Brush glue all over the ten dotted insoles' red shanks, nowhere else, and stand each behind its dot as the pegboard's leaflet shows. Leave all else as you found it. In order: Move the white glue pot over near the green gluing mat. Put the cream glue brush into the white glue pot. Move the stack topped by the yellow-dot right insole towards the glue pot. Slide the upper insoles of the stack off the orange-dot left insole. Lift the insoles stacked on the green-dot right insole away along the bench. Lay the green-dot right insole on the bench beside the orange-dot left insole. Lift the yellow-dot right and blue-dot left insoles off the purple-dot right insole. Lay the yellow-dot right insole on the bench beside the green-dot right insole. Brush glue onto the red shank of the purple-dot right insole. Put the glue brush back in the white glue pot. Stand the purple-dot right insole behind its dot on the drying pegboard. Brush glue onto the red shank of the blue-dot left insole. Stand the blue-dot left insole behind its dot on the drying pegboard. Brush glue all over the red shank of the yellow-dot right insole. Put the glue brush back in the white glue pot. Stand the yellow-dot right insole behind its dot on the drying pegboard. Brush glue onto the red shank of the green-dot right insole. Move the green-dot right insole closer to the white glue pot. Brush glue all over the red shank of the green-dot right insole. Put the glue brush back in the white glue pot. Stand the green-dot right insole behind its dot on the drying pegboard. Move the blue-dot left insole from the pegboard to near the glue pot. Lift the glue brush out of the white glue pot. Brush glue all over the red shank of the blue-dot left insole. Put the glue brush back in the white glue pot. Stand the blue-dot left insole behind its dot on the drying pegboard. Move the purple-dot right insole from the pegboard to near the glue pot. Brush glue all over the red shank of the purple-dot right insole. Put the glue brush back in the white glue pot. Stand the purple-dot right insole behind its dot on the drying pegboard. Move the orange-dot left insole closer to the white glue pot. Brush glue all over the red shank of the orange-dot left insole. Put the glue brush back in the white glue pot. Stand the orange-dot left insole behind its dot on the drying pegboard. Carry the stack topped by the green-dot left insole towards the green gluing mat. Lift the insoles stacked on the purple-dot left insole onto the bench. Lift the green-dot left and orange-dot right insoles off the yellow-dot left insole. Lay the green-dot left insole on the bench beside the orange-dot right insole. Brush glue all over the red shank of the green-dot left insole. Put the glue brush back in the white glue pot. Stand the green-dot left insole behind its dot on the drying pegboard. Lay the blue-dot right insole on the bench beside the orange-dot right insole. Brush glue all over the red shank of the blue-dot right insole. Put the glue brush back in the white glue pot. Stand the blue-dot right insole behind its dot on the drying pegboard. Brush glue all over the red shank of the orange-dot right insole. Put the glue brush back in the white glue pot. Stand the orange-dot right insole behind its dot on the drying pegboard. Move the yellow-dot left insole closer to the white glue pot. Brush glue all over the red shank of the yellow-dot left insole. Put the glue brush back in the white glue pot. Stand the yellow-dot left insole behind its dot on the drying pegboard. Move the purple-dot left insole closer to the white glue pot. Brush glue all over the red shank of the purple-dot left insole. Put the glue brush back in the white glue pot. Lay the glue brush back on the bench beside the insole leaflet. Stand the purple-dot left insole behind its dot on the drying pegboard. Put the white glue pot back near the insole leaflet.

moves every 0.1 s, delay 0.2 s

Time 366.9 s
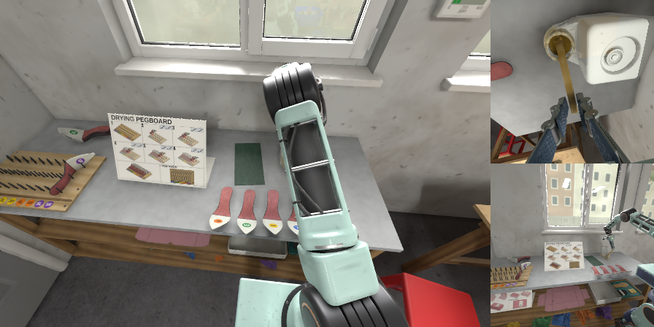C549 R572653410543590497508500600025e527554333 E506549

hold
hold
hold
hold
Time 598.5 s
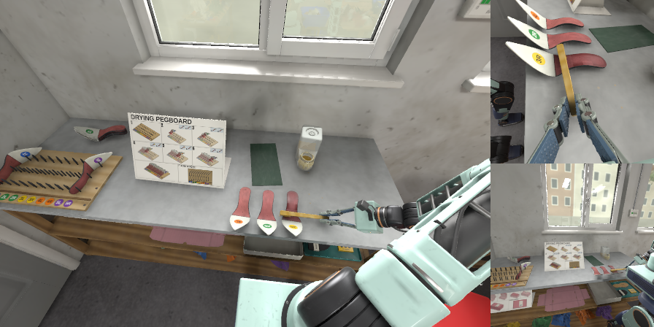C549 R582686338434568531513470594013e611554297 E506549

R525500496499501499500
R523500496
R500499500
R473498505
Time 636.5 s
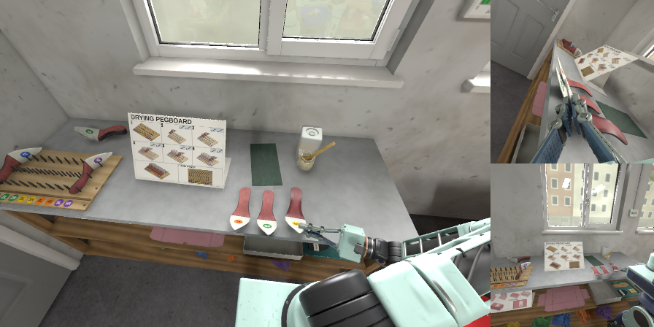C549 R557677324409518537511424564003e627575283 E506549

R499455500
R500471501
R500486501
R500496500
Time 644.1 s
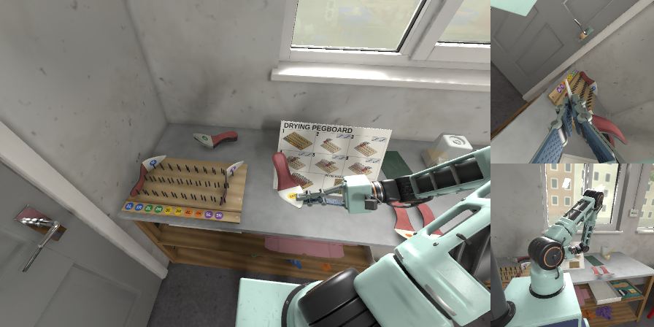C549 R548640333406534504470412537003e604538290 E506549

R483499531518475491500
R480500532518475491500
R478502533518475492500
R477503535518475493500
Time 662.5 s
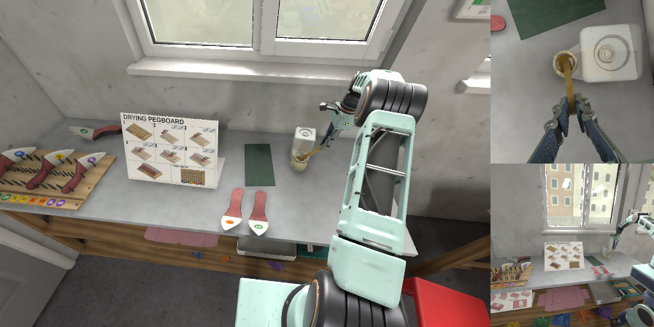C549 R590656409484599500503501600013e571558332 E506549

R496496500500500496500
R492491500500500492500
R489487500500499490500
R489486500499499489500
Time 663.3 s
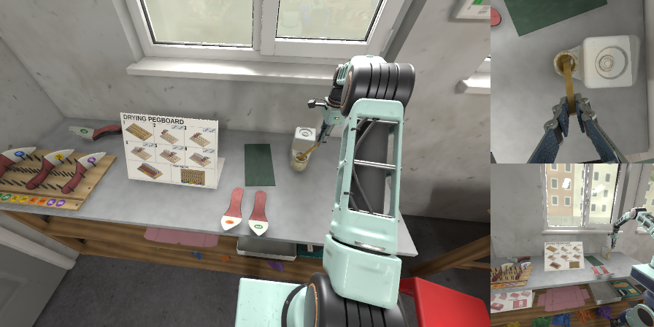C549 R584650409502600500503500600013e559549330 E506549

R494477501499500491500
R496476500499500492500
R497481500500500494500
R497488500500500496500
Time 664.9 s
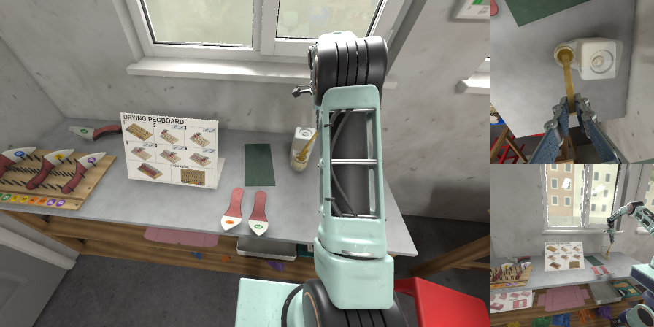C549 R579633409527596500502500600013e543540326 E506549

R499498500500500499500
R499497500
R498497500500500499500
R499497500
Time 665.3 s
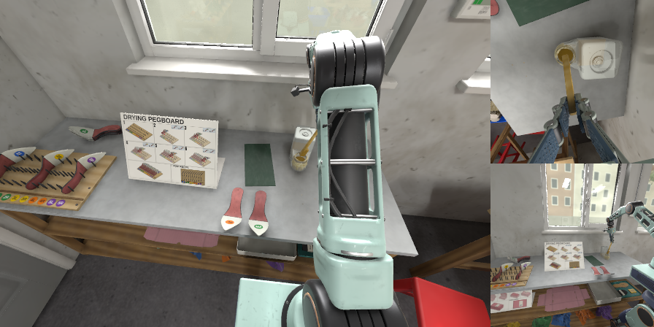C549 R578632409528596499502500600013e543540326 E506549

R499497500500500499500
R499497500500500499500
R498497500500500499500
R499497500500500499500
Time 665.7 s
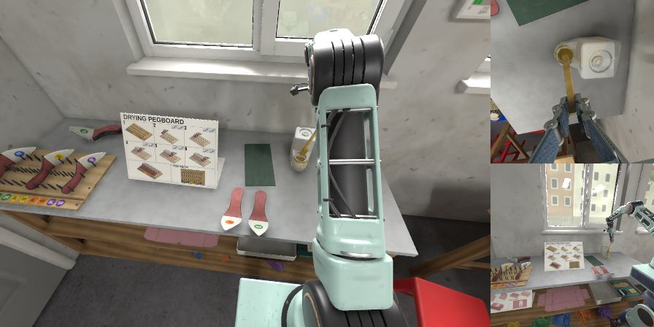C549 R578630409529596499502500600013e542539326 E506549

R499497500
R498497500500500499500
R498495501
R499494499500500500500
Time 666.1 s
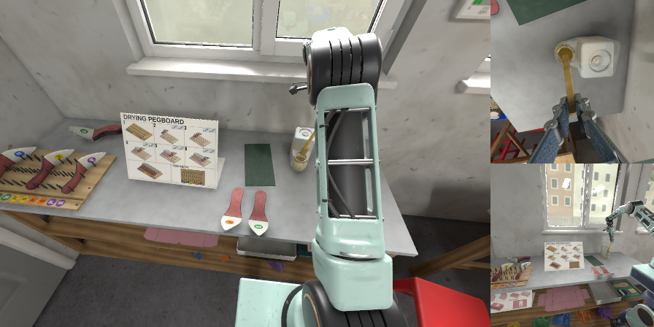C549 R577629409530595499502500600013e541539325 E506549

R502496490501500506500
R504499481502501512500
R506506475502501516500
R506514473502501518500
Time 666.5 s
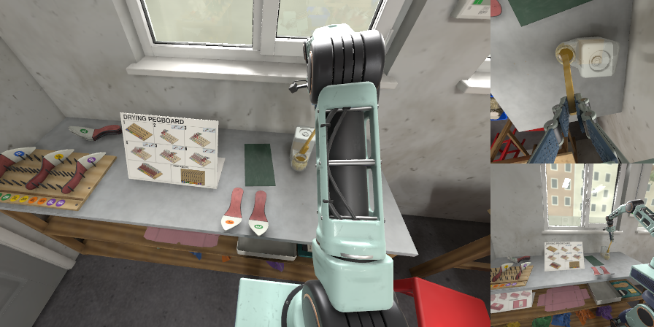C549 R577627407528596500502500600013e542537323 E506549

R506518472502501519500
R506519472501501519500
R506521471501501519500e536497487
R506522472502501519500
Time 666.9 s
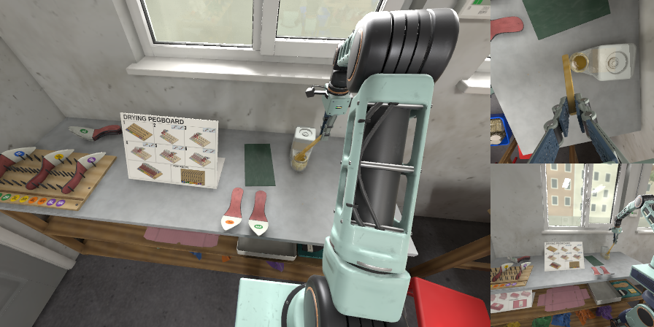C549 R579632396503600503504497600013e553529315 E506549

R506522472502501519500
R506525471501501519500
R506527472501501519500
R506528471501501519500
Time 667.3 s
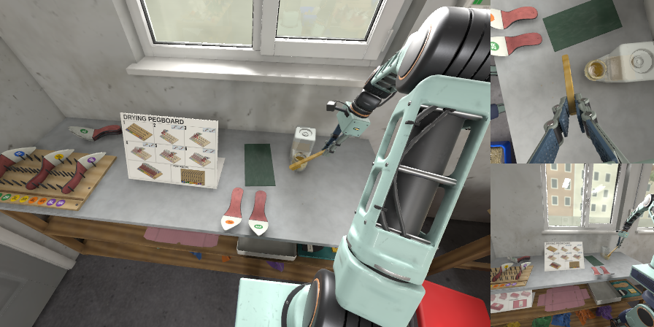C549 R582641383475597505507496600013e569529311 E506549

R506528472502501519500
R506530472502500519500
R507532472501500518500
R506533472501501518500
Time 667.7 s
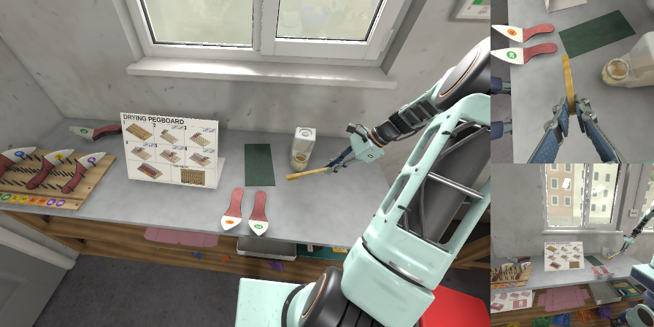C549 R585653371448585507510497600013e586536309 E506549

R506535471501501518500
R506535472501501518500
R505529478500501514500
R503521486500500509500
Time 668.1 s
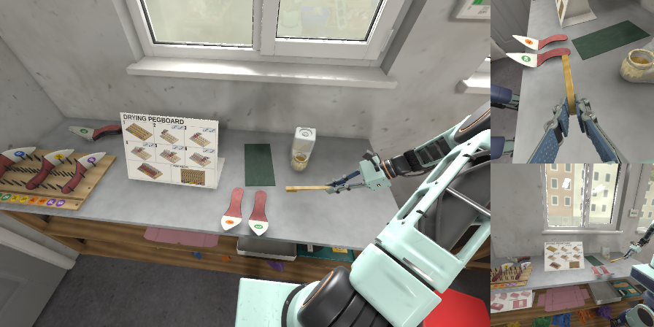C549 R588668358426567509511498599013e604554307 E506549

R501511493
hold
hold
hold
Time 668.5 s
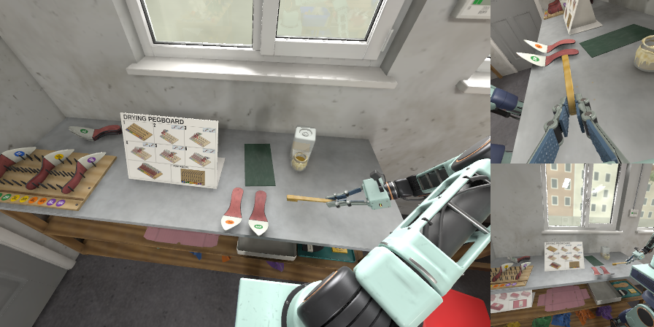C549 R589677352417555510512500599013e613568305 E506549

hold
B500501500
B500505500
B499512500
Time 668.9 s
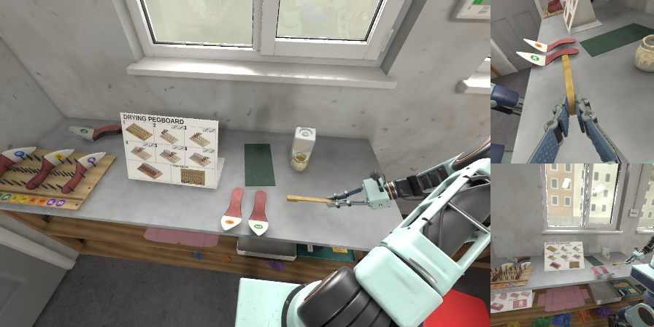C549 R589677352417555510511500599013e613568305 E506549

B498519500
B498525500
B498529500
B498532500
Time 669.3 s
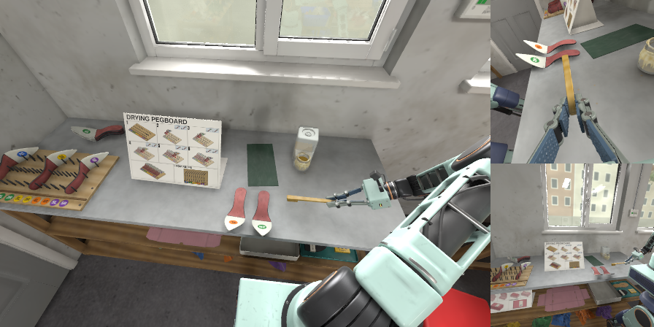C549 R589677352417555509511500599013e613568305 E506549

B498533500
B498533500
B497531500
B498527500
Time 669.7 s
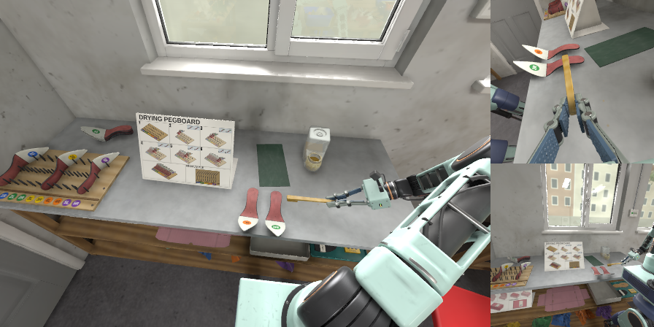C549 R589677352417555510511500599013e613568305 E506549

B498521500
B499515500
R501500500500500501500 B499508500
hold
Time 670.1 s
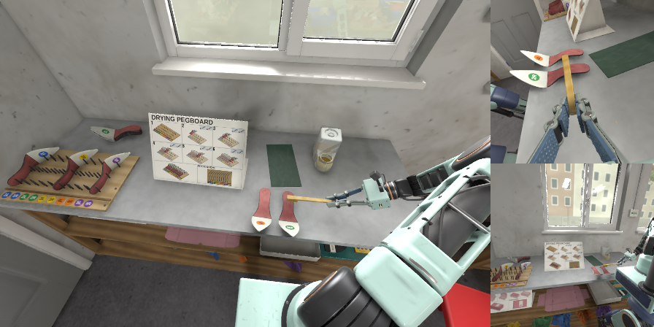C549 R589677352417555510512500599013e613568305 E506549

hold
hold
hold
hold
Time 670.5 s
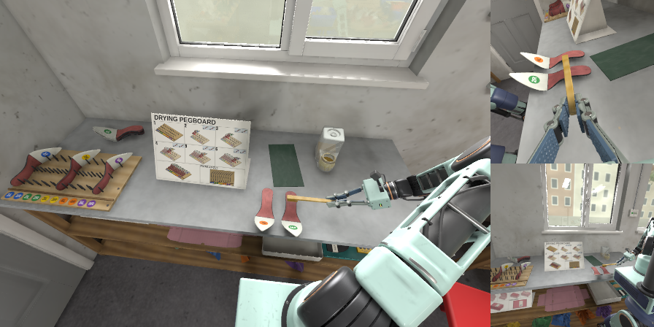C549 R589677352417555510512500599013e613568305 E506549

R499503502
R499506505499500499500
R498508506498499499500
R499508505499499499500
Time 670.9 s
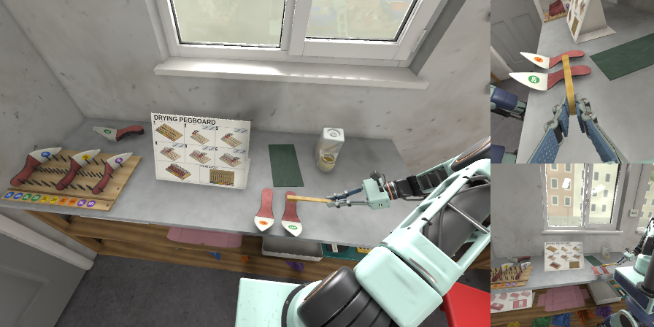C549 R589678352417555510512500599013e613569306 E506549

R499511503499500499500
R501512501
R509508499
R518503497
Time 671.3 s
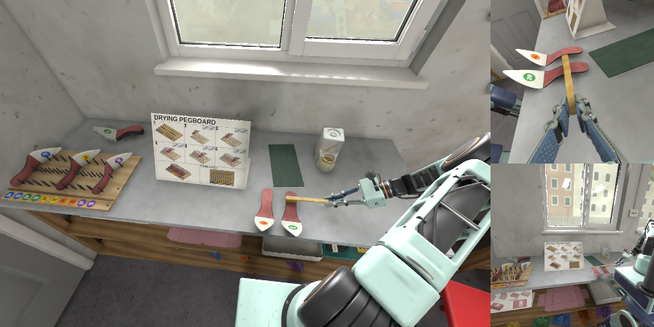C549 R589682354418556508511502599013e612572308 E506549

R524500496
R521500497
R503500500500500499500
R484500502
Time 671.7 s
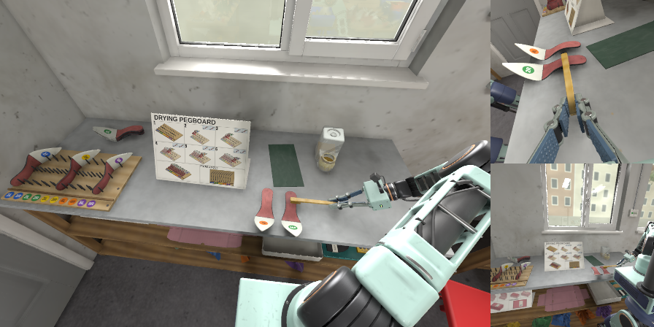C549 R595684353418556508511502599013e614576307 E506549

R475500504
R477500503
R496499501
R516499498
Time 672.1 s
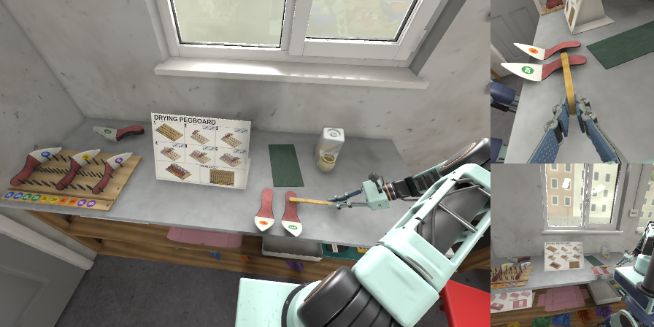C549 R591684354418557508511502599013e613574308 E506549

R526500496
R523501496
R504500499
R484500502
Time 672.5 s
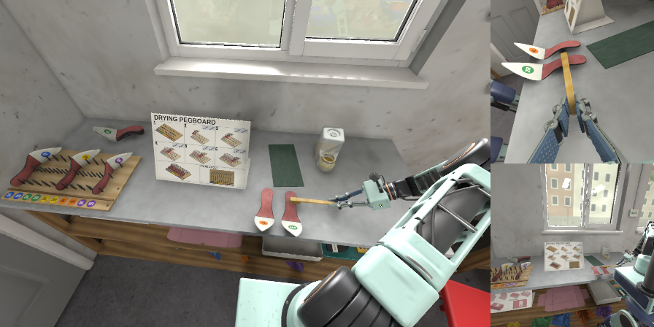C549 R595684353418557508511502599013e613575307 E506549

R474500504500500499500
R477500504
R497499501
R517500497
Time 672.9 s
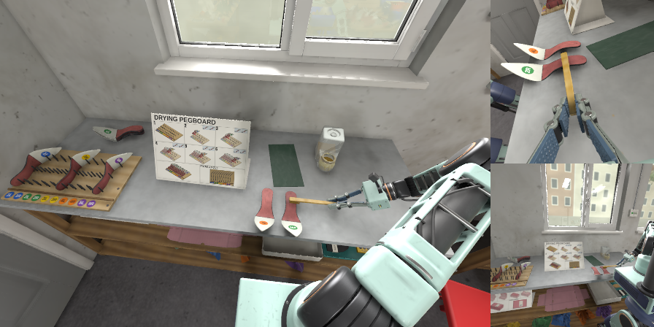C549 R591684354419558508511502599013e613574308 E506549

R525500496500500500500
R522500497
R504500500
R484501502
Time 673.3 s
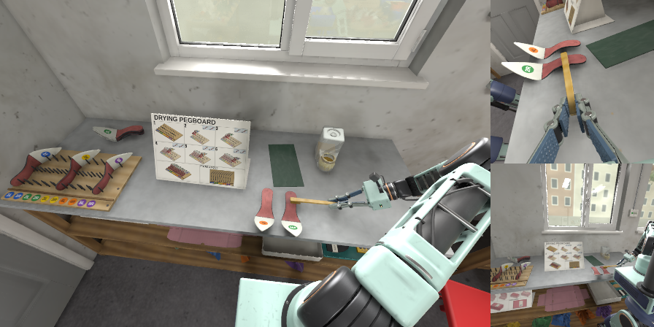C549 R595684353419558508511502599013e613575308 E506549

R474500504
R477499503500500499500
R497500500
R517500498
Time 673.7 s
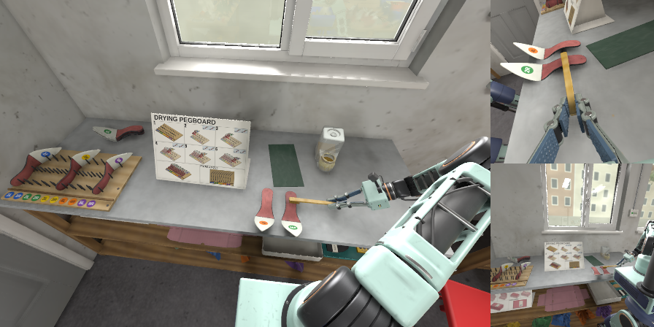C549 R591684354419558508511502599013e612573308 E506549

R526500496
R522500496
R503500500
R484500503
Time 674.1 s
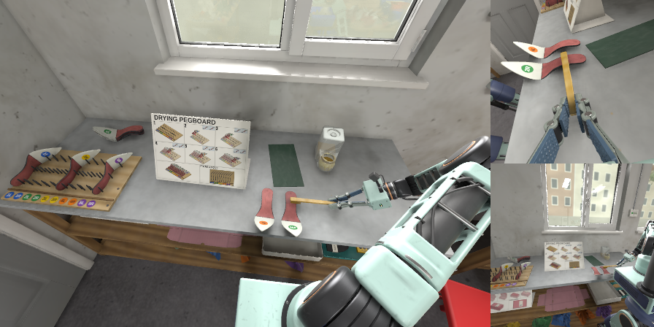C549 R594684353419559508511502599013e613574308 E506549

R474500504
R477499503500500499500
R497500500
R517500498
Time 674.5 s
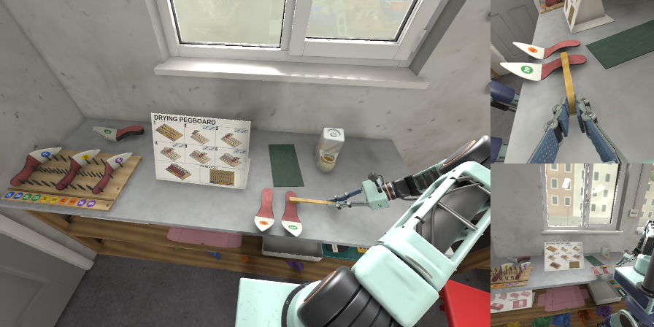C549 R591684354419559508511502599013e612573308 E506549

R525500496
R522500496
R504500499
R484500503
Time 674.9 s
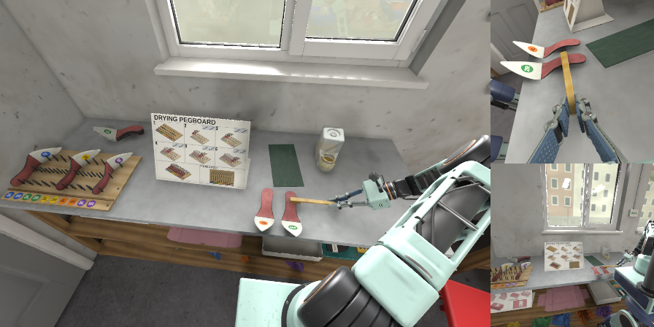C549 R595684353420559508511502599013e613574308 E506549

R474500505
R478499503
R497499500
R516500498500500499500
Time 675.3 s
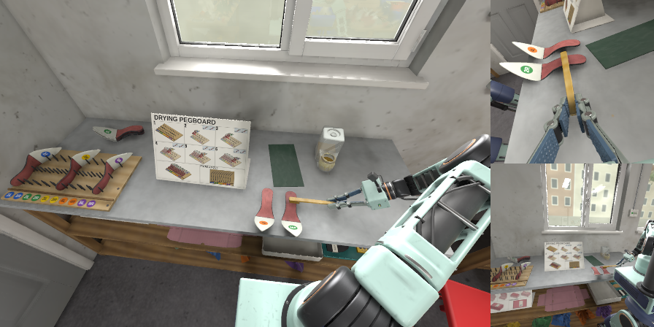C549 R593684354420559508511502599013e612572308 E506549

R525501496
R522500496
R504500499
R484500503
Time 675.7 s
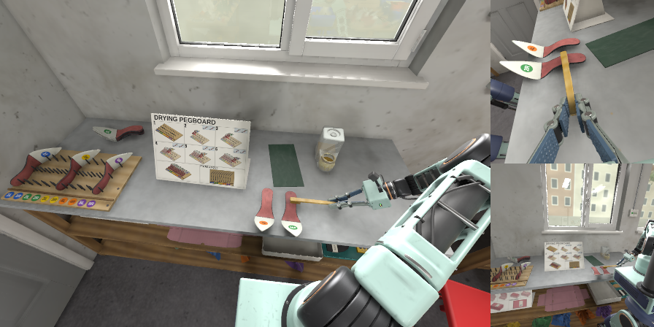C549 R595684353420560508511502599013e612573308 E506549

R474500505
R478500503
R497499500
R516499498
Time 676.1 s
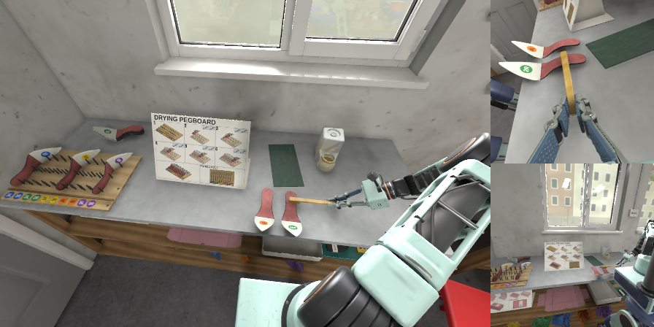C549 R593684354420560508511502599013e611571309 E506549

R525500496500500500500
R522501496
R504500499
R484500502
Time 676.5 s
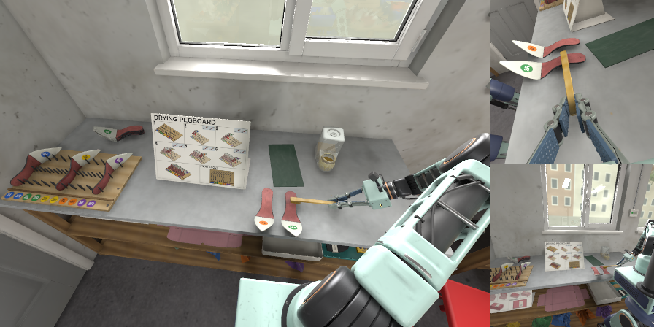C549 R595684353420560508511502599013e612573308 E506549

R475500505
R478500504500499499500
R490497500501499499500
R499495494503500500500
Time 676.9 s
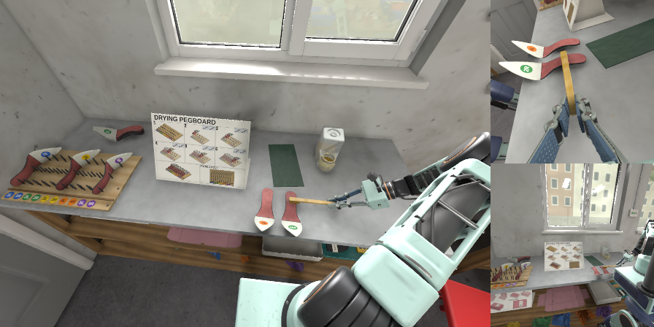C549 R591684354421560508511502599013e611571309 E506549

R500497480510500499500
R496500467515500498500
R495501465513501499500
R496502470508500500500e513493472
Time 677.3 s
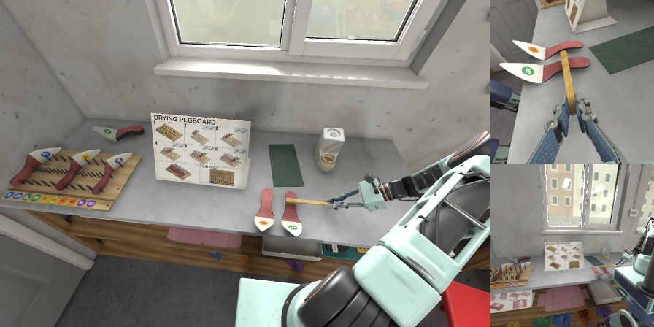C549 R589683350422561512510494599013e612566305 E506549

R498501484503499500500
R500500495501499500500
hold
hold
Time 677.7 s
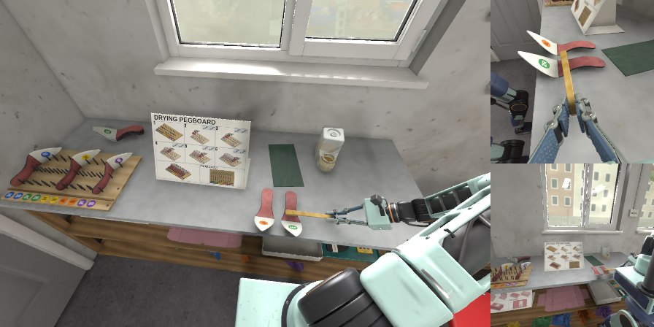C549 R587683338423560521511480597013e617562294 E506549

hold
hold
R503497521492500501500
R505495541483500502500
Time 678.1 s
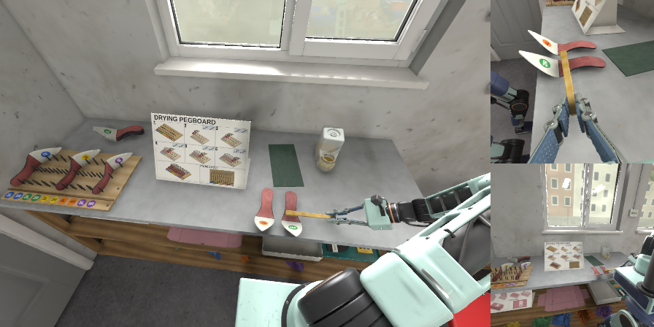C549 R587683338422560521511480597013e618562294 E506549

R504498550477499503500
R504502547477500503500
R504505539482501502500
R503508529489501501500
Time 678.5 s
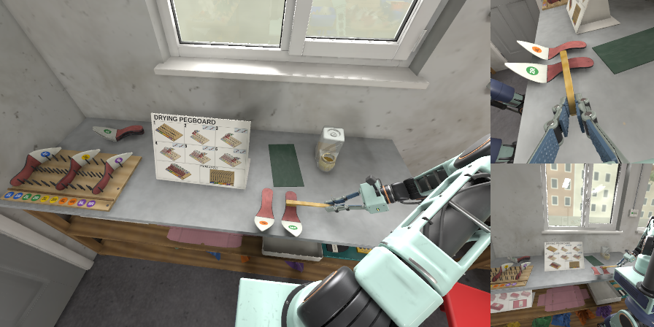C549 R589682352421561507510502599013e611568308 E506549

R501507514495501500500
R501505503
R508502498
R518500496
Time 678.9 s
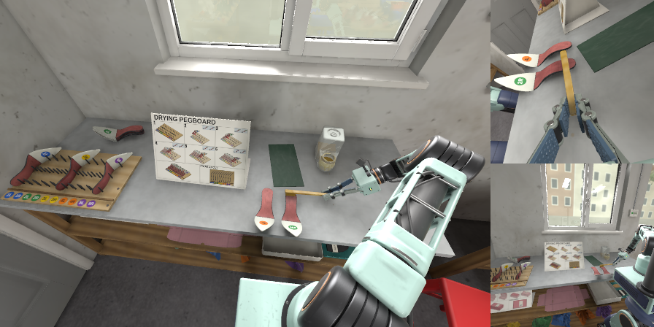C549 R590684364420559495510521597013e605582318 E506549

R525500496
R522500497
R503500500500500499500
R483500502
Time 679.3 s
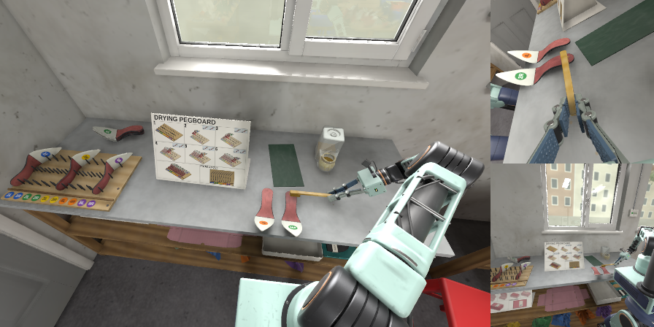C549 R597685363420560496510521597013e608586317 E506549

R474499504
R478500503
R497500500
R516500498
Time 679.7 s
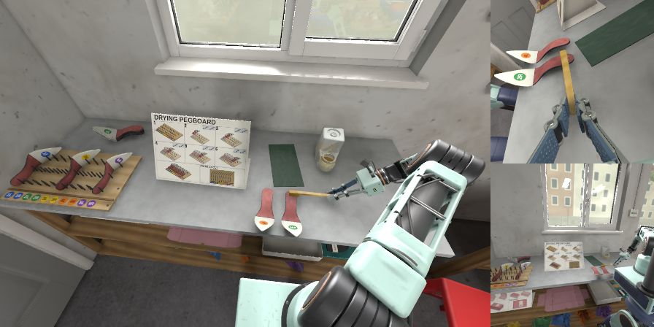C549 R593685364420560496511521597013e606583318 E506549

R525500496
R522500497500500500500
R504500499
R484500502
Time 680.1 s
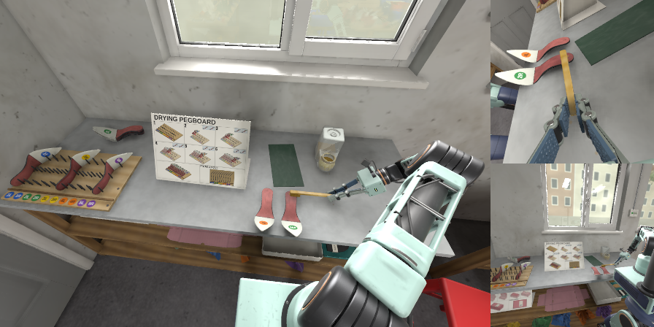C549 R596685363420560495510521597013e607585317 E506549

R474500504
R478500504
R497500501
R516499498
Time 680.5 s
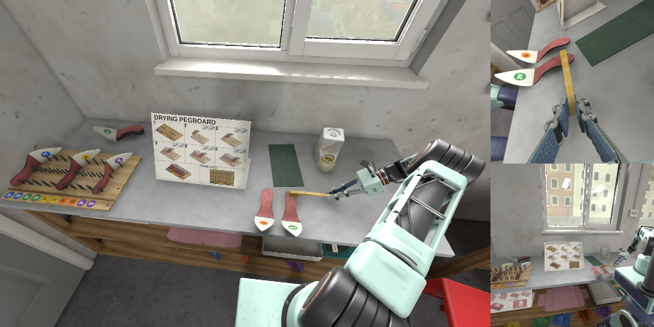C549 R593685364421561495511521597013e606583318 E506549

R525500496500500500500
R522500496
R504500499
R484500502500500499500
